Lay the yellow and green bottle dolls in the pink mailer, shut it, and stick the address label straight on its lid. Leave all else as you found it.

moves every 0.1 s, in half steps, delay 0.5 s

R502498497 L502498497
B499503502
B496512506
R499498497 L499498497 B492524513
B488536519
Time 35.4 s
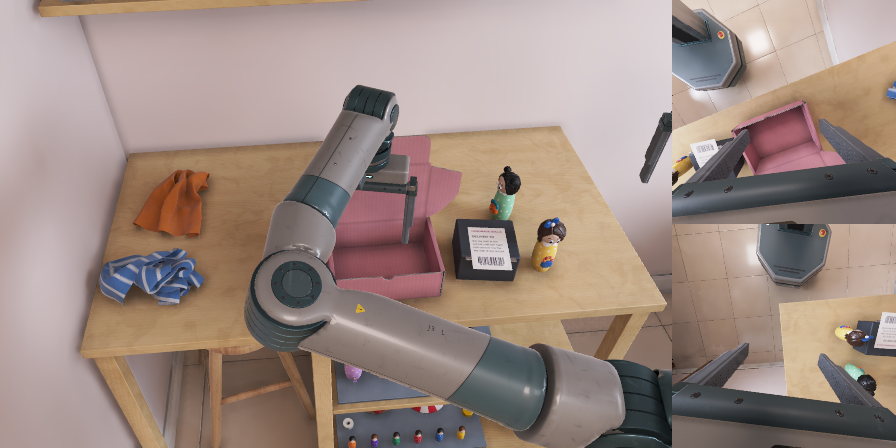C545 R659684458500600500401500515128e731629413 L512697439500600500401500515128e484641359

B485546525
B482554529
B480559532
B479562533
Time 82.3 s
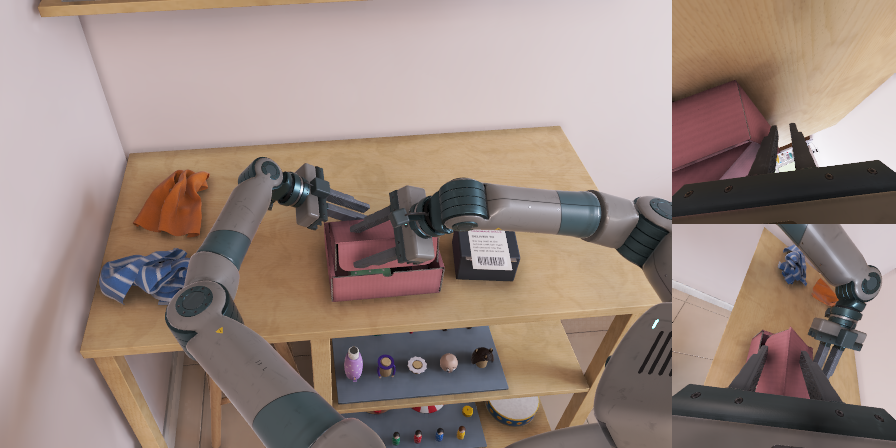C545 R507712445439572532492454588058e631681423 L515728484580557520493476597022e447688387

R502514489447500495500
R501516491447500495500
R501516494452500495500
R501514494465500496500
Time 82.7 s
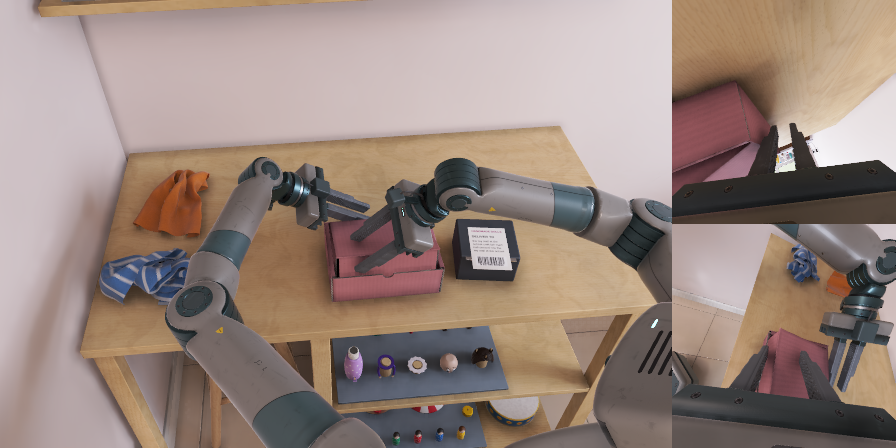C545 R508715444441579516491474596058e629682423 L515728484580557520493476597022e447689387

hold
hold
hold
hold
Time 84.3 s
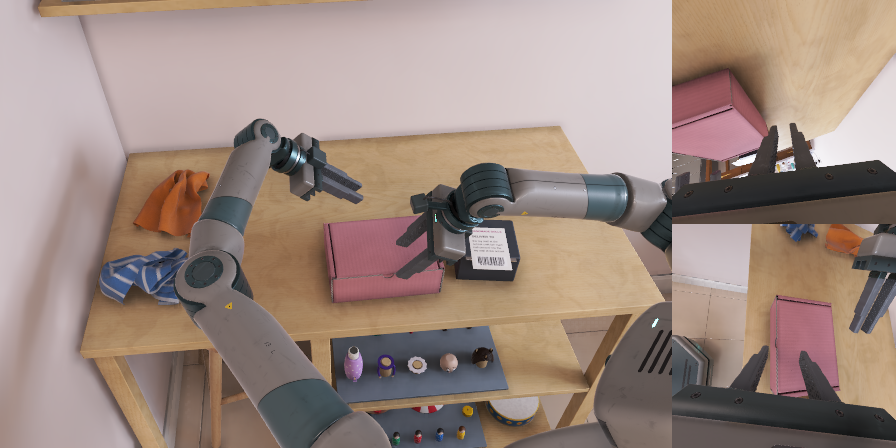C545 R529714439459588525506475597057e639672423 L511716488573567518494480598022e452676392

R605510503544522472500e421410481 L474468462482492547500
R567504504526514483500e446434485 L485478475489494531500
L494490487
hold
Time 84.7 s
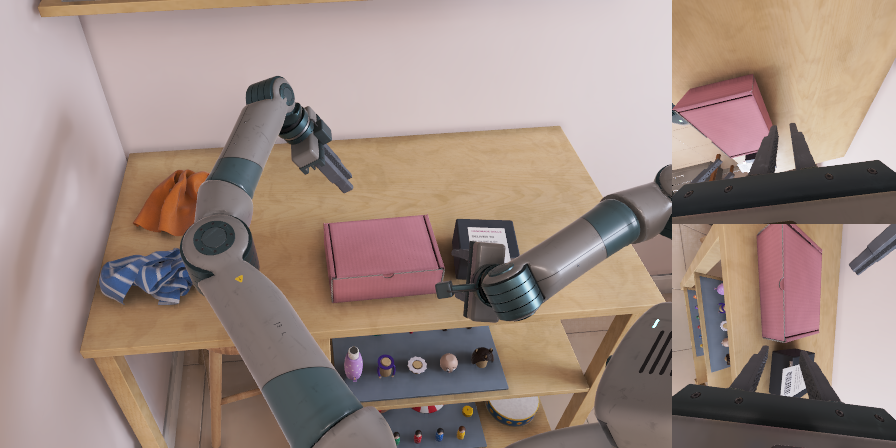C545 R555718436490568573510428568057e638664423 L504705485551585511494490599022e456660394

hold
hold
hold
hold
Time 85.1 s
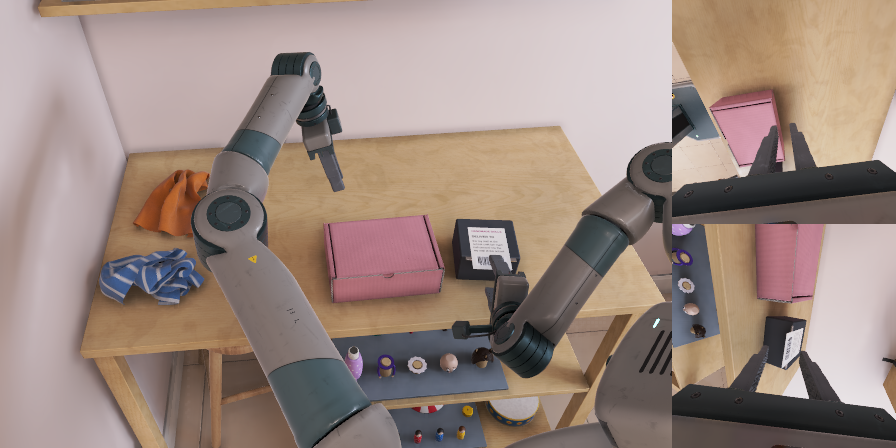C545 R574721436510542590504409542057e625652421 L499700479525597503491499600022e461649395

L505498496
hold
L505498496
hold
hold
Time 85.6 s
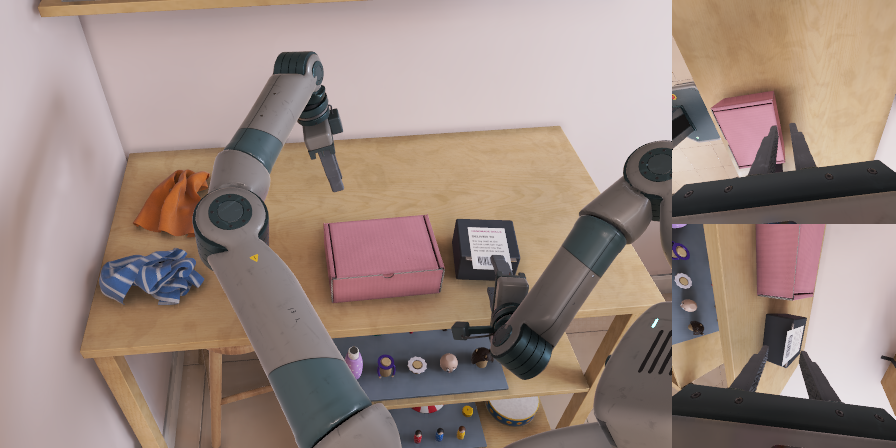C545 R574721436511542590503409542057e624651421 L499700479524597503490499600022e462648395

R501500514500500500479e502480497 L501498498498500499490
R502504532e501460491
R503504546e501446487
R503506546e501448487
R503502534e502462489
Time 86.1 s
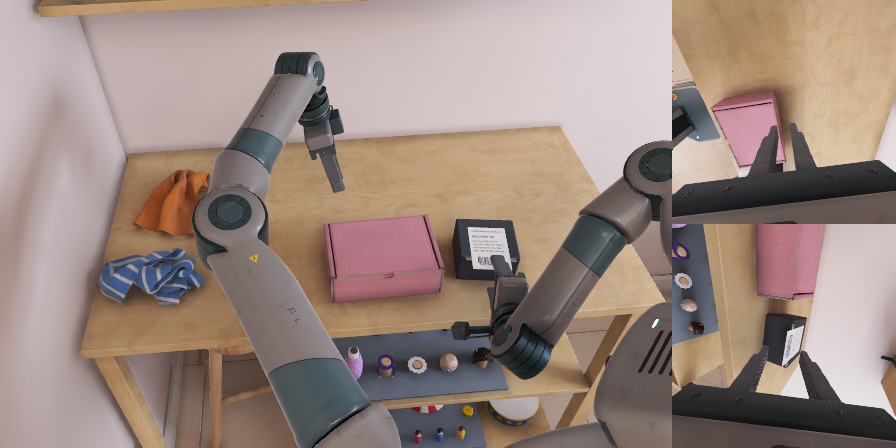C545 R574721436512542590503409542057e624651421 L499700479524597503490499600022e462648395

L504496498
hold
hold
hold
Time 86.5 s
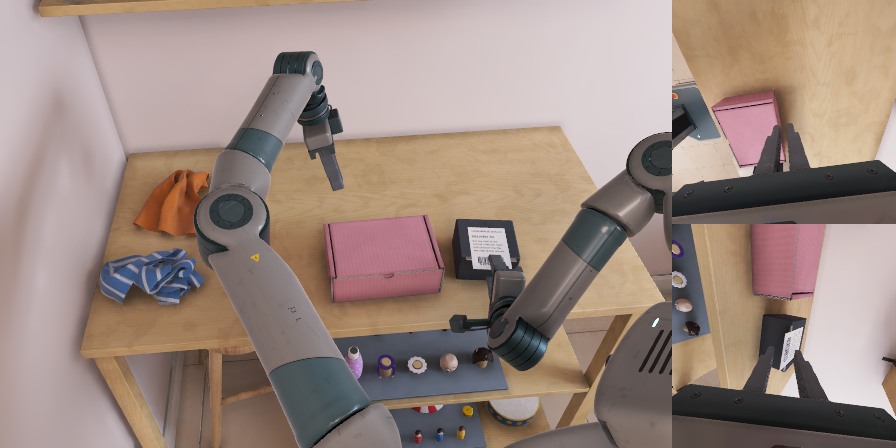C545 R574722440512542590503409542036e623646420 L499700479524597502490500600012e462648395

R501500498499500502464
hold
hold
hold
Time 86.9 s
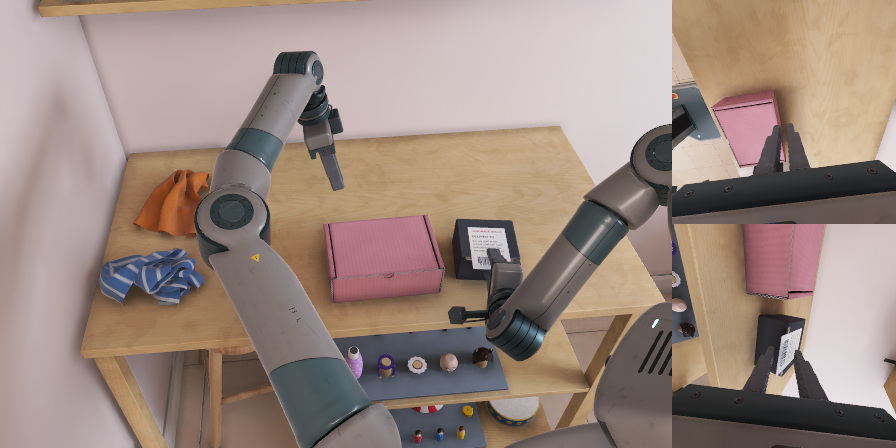C545 R575722445512542590503409542036e623641418 L499700479524597502490500600012e462648395

R503506495
R501496494
R502482492
R503468490
R502456489
